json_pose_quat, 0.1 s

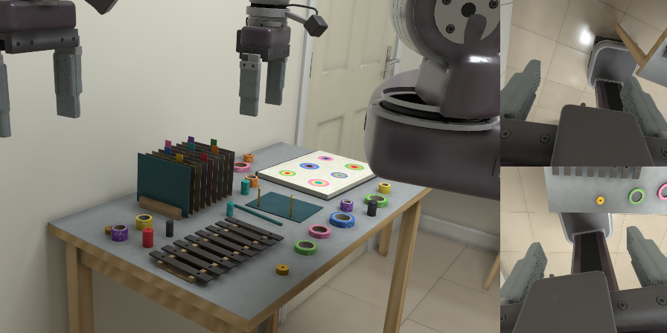R 348 -37 329, 0 0 -100, 0 -100 0, 94. L 466 338 361, 0 0 -100, 0 -100 0, 94. Base. Camera 14 782 515, 37 -87 -32, -91 -41 6
{"right": {"position": [0.348, -0.037, 0.329], "rotation": [0.000, 1.000, 0.000, -0.001], "gripper": 0.094}, "left": {"position": [0.466, 0.338, 0.361], "rotation": [0.001, 1.000, 0.000, -0.001], "gripper": 0.094}, "base": [0.000, 0.000, 0.000]}

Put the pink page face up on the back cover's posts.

{"right": {"position": [0.348, -0.036, 0.329], "rotation": [0.000, 1.000, 0.000, 0.000]}, "left": {"position": [0.466, 0.339, 0.361]}, "base": [0.006, -0.036, 0.087]}
